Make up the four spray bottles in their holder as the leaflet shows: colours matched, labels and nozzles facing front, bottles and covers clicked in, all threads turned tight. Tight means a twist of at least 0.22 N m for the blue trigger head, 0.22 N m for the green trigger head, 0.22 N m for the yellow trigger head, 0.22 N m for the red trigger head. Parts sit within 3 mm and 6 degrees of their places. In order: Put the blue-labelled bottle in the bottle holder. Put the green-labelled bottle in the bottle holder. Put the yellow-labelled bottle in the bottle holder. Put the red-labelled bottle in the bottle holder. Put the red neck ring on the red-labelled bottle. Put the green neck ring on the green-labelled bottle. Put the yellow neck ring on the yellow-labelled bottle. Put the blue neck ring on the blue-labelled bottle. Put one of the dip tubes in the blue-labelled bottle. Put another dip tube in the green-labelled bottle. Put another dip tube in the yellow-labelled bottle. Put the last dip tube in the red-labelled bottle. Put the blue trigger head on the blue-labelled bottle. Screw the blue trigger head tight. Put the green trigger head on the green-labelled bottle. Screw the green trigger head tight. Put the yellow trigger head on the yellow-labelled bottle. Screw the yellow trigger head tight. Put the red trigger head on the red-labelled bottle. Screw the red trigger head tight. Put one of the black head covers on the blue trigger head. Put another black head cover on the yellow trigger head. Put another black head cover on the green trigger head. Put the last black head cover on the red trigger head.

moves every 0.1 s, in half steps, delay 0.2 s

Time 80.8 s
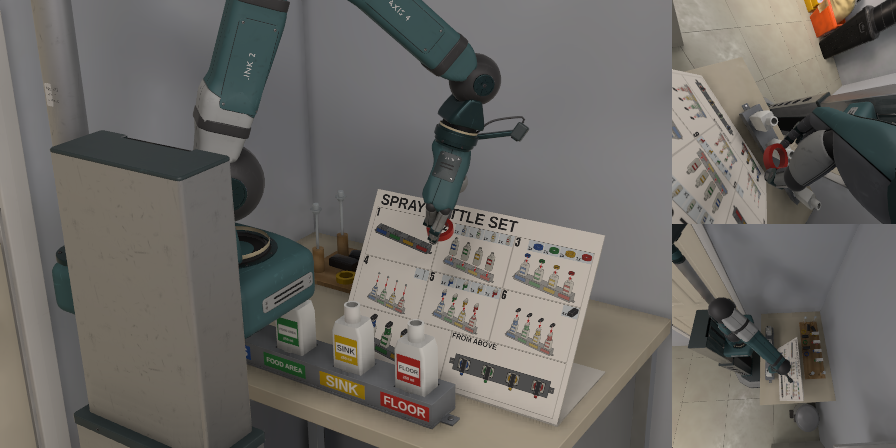C522 R536651618494587550456542421023t515521624i515573625m506545563e481540599

R473552464477544519500
R478550471478538515500
R481546477481530512500
R485540484483524512500
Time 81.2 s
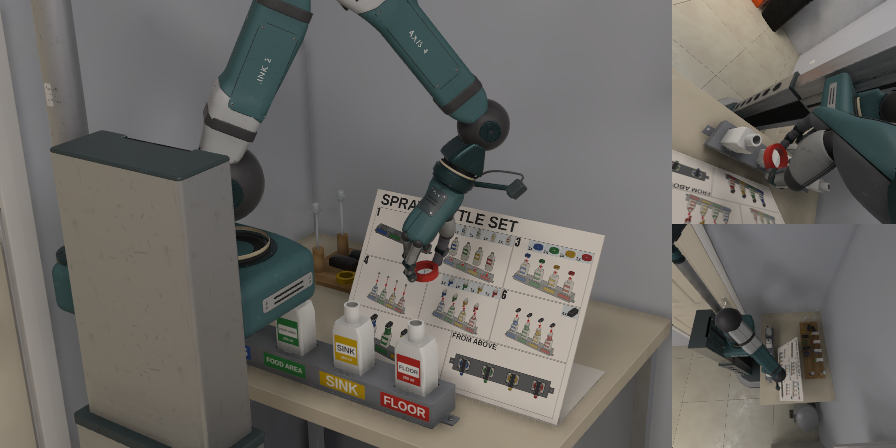C522 R529665605496594533419517443023t515521624i515573625m506545563e492544598

R490534490485518510500t499507499i501493499
R494528495490512507500t499505499i501495499m500500501
R496522496493508504500t499504499i501496499m500500503
R497514497m500499504
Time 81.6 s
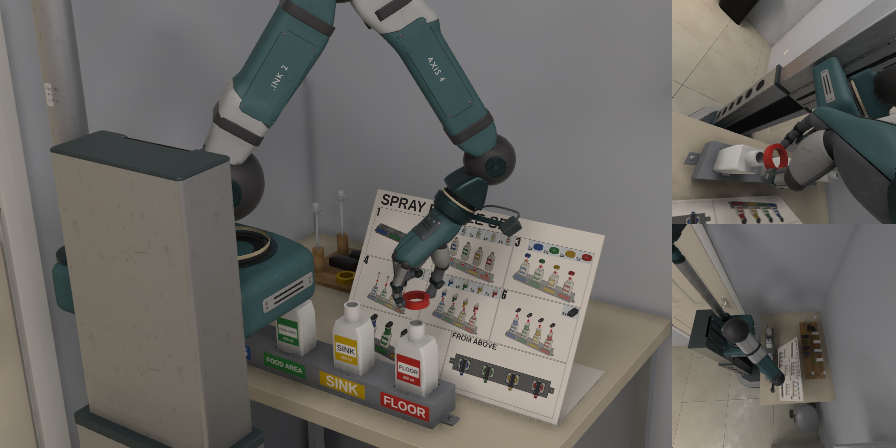C522 R525673601493597523409503459023t515521624i515573625m506545563e502549598

R499508499
hold
hold
hold
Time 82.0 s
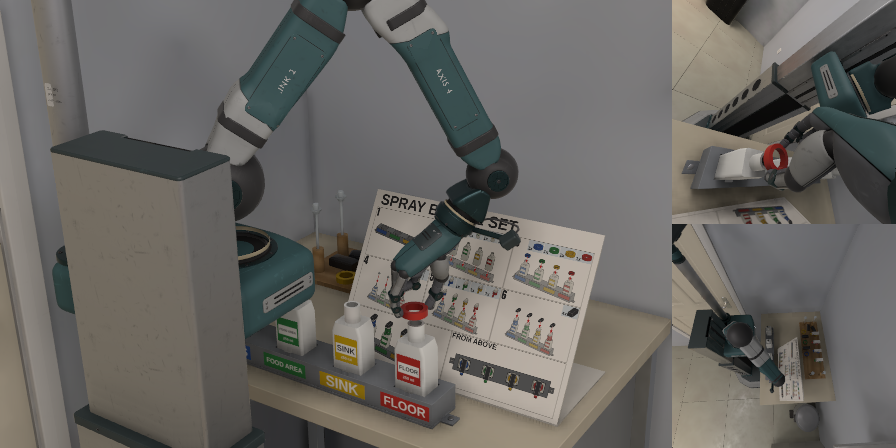C522 R525677600492598520407500462023t514520624i516573625m506544566e505551599

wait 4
R503508500
R506514500499502501500
R506516500t501505500m500500501
R503516500
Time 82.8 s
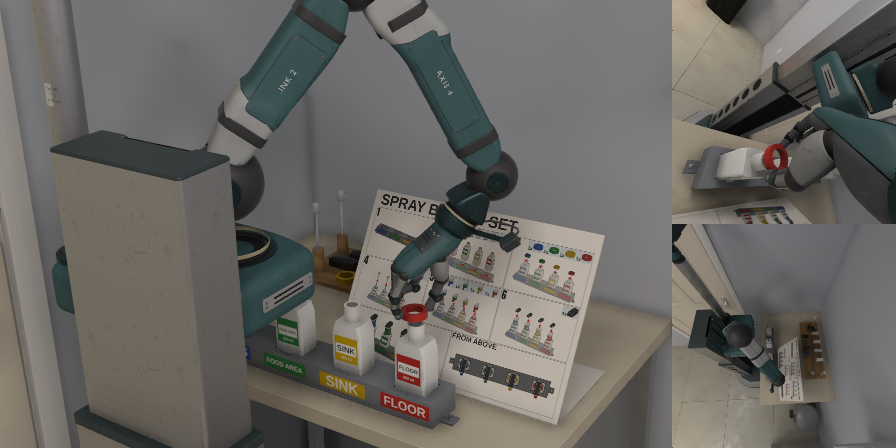C522 R525678600492598520407500462023t514520624i516573625m506544567e506552599

R500516500
R500516500
R500520500
R500522500
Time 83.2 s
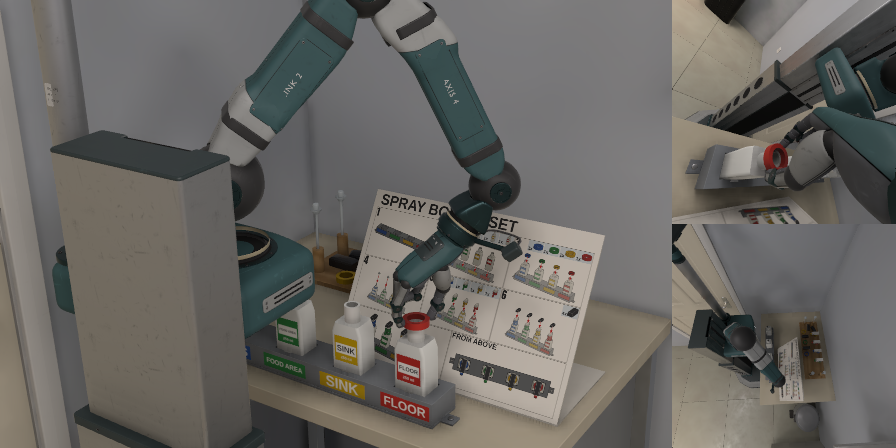C522 R525681600491598519407499463023t514521625i516573625m506544568e509554599

R500522500
R500520500
R500514500
R500508500
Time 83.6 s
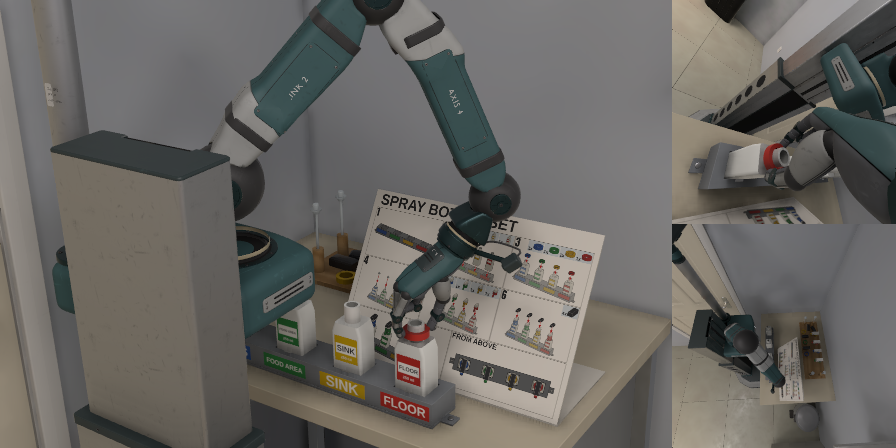C522 R525686600491598520407499463023t514521625i516573625m506544568e512556599

hold
hold
Rt501504500i500497500
Rt500501500i500499500
Rt500499500i500501500
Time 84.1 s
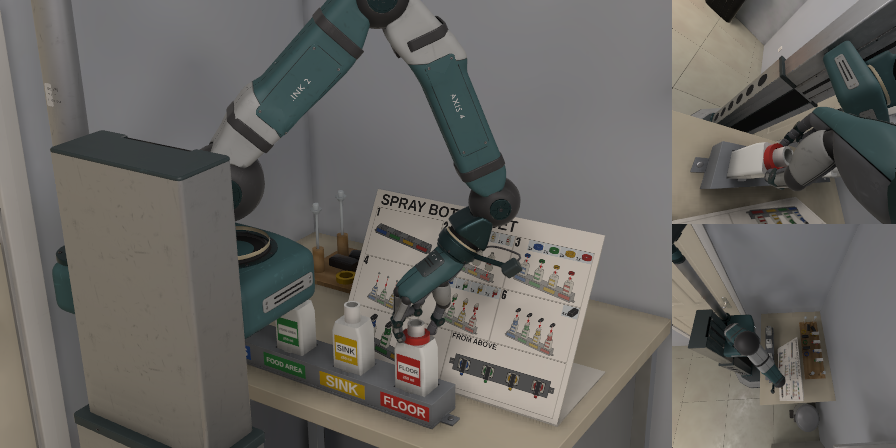C522 R525688600491598520407499463023t514521625i516573625m506544568e513558599

Rt500497500i500503500
Rt500495500i500505500
Rt501494500i500506500m500500503
Ri500503500m500500505
Rt501498500m500500505
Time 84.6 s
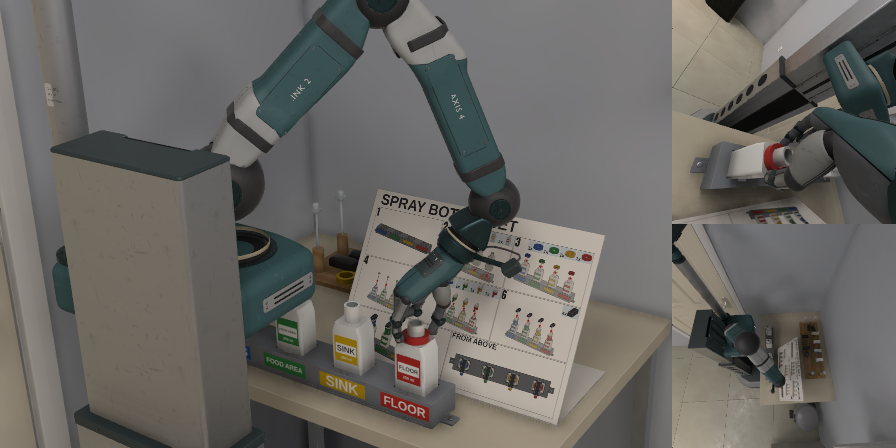C522 R525688600491598520407499463027t514518625i516576625m506544568e513558599

Rt500498500i499502500
R500498500m500500502
R500494500
R500476500
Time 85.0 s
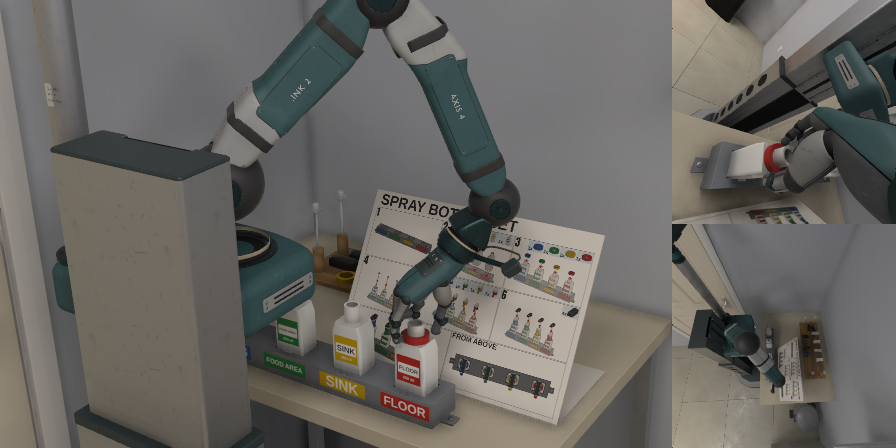C522 R525688600491598520407499463033t515514625i515580625m506543573e513558599

R499458501
R502448507500496500500
R505444518500492500500
R513434548500482500500
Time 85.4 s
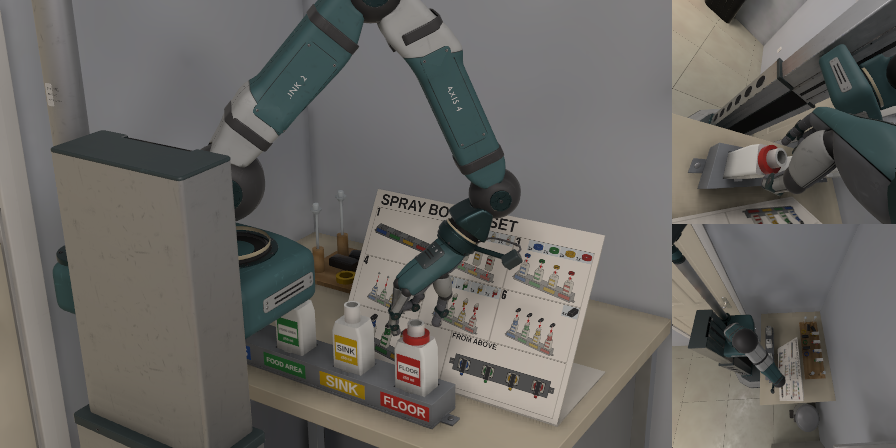C522 R525683600491598519407499463035t515513625i515581625m506543574e510555599

R518424577500472500500
R519418597500466500500
R518418607500464500500
R518424613503462500500
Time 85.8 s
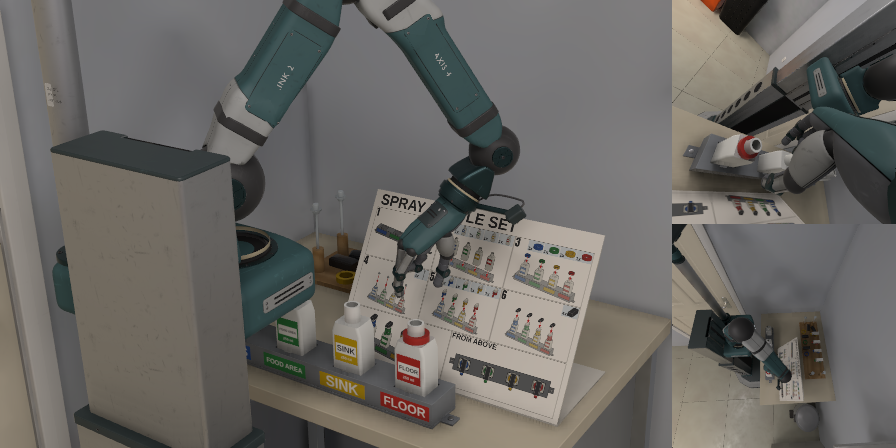C522 R528669609490598518412500452035t515513625i515581625m506543574e501549604

R517430617503464500500
R515438621503466500500
R510446624504466498500
R506458629504468498500
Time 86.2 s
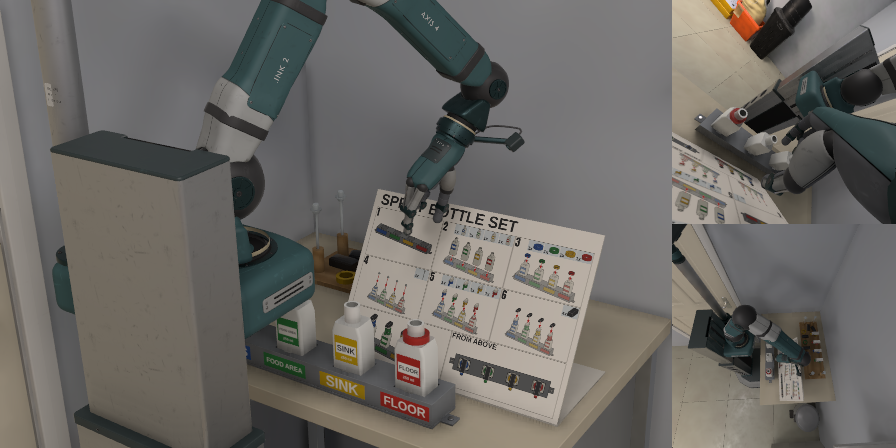C522 R531652633486598515428500430035t515513625i515581625m506543574e494547614

R500474632504468498500
R495498635503470500500
R489522632503472500500
R484550622501474501500
